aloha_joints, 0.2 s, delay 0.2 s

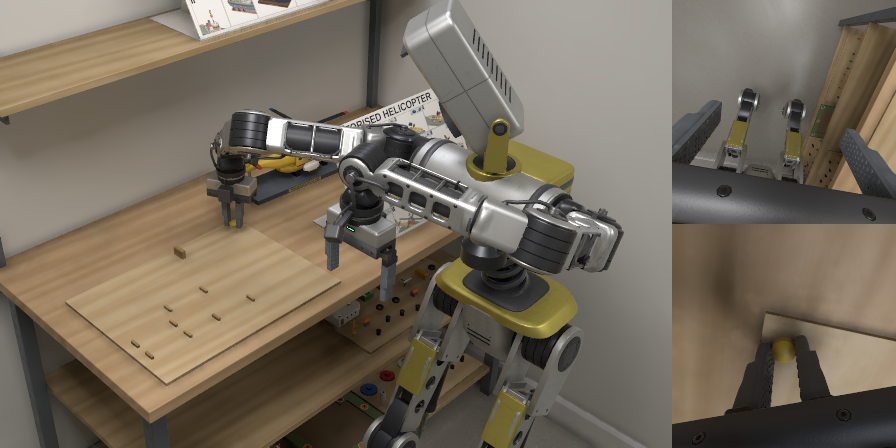R joints 104 40 114 89 77 57 32, 147 -645 22, 0 0 -100, -44 90 0, 21. L joints 119 13 -90 85 117 -98 74, 403 2 321, 0 0 -100, 0 -100 0, 110. Torso joints 384. Base. Camera 1305 817 1200, -61 -59 -54, -70 71 2
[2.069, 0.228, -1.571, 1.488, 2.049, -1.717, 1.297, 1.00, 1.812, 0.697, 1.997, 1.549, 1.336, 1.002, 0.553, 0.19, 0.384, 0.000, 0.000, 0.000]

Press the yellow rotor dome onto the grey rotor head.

[2.070, 0.228, -1.571, 1.489, 2.049, -1.717, 1.298, 1.00, 1.890, 0.657, 1.869, 1.592, 1.297, 1.082, 0.538, 0.00, 0.384, 0.000, 0.000, 0.000]
